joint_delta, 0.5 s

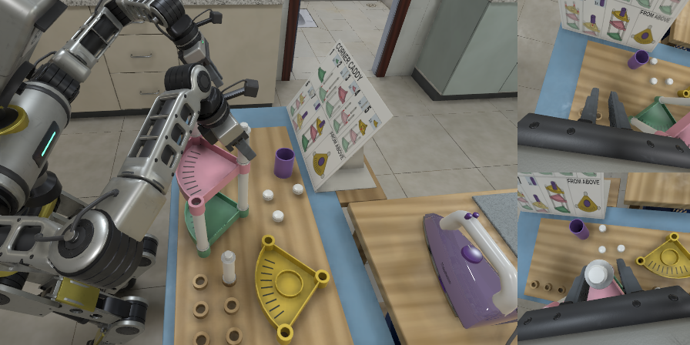R joints 107 21 -79 89 -96 85 45, 520 -12 250, 46 20 -86, 41 -91 1, 44. L joints 129 59 -100 113 -88 88 58, 459 252 257, 50 4 -87, 8 -100 0, 18. Torso joints 303. Camera 495 -547 726, 8 69 -72, 100 -7 4

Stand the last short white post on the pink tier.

R562529547527562571510500
